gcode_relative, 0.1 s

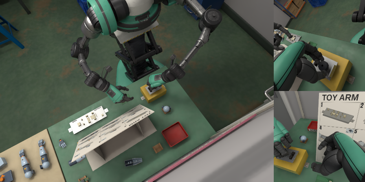R 404 -260 154, 1 65 -76, 100 -1 1, 26, tips 15 18 124, 15 75 125, 6 43 74, -10 40 66, -21 39 60. L 409 -96 102, 1 1 -100, 57 82 1, 24, tips 14 -23 125, 23 -63 126, 6 -60 127, -9 -40 66, -21 -39 60. Base. Camera 789 -367 1070, -38 15 -91, 49 87 -6

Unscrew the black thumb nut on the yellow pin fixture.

T1 G91 G1 X0.0 Y0.0 Z0.0 A0.0 B0.0 C0.0 S25.6
T2 G91 G1 X0.4 Y0.4 Z-0.4 A0.0 B0.0 C9.3 S6.5
T2 M100 (thumb) 0.0 -2.2 -0.9
T2 M100 (index) -0.1 1.1 -0.5
T2 M100 (middle) 0.1 1.7 -0.7
T2 M100 (ring) 0.0 0.0 -1.0
T2 M100 (little) 0.0 0.0 -1.0
